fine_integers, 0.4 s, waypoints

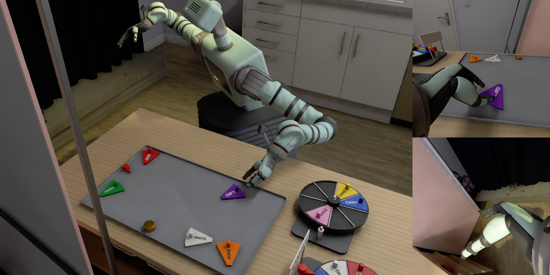R 470 -287 211, 61 68 -42, 58 -74 -34, 81, tips 13 -10 103, 18 89 104, 3 90 105. L 352 593 55, 61 -35 -71, -50 -87 0, 13, tips 13 -21 105, 12 -57 106, 5 -37 62. Base. Camera 824 1358 881, -33 -74 -59, -91 42 -2
46972,-28703,21076,-21675,-4995,-11647,8060,1260,-1033,10330,1783,8897,10428,338,8961,10529,35237,59310,5529,26393,-6990,10944,1334,1268,-2108,10464,1231,-5732,10579,534,-3671,6243,0,0,0

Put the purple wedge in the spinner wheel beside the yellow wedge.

46978,-28703,21073,-21670,-4994,-11647,8060,1258,-1031,10331,1784,8896,10429,337,8961,10529,36180,58794,3792,26415,-7046,10950,1333,1281,-2094,10466,1227,-5673,10573,528,-3652,6186,0,1,2
